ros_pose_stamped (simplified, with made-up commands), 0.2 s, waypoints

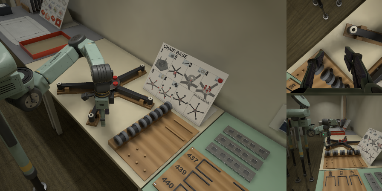R 452 -261 116, -1 3 -100, 65 76 2, 61. Base. Camera 94 -827 828, 55 51 -66, 71 -70 6
pose: {position: {x: 0.4521, y: -0.2609, z: 0.1163}, orientation: {x: -0.344, y: -0.939, z: -0.014, w: 0.009}}
gripper: {position: 0.0610}
base: {forward: 0.0000, left: 0.0000, turn_left: 0.000}

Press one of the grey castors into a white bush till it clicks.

pose: {position: {x: 0.4565, y: -0.3054, z: 0.1159}, orientation: {x: -0.527, y: -0.850, z: -0.013, w: 0.010}}
base: {forward: 0.0002, left: 0.0002, turn_left: 0.000}
